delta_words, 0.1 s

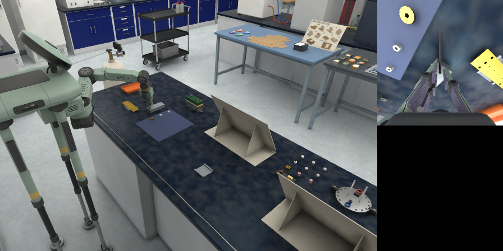R -284 972 1691, 5 98 20, -97 0 24, 14. Base. Camera 1027, 0 56 83, 100 0 0

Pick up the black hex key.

R down 9 away 1 tipaway 1 B500500500
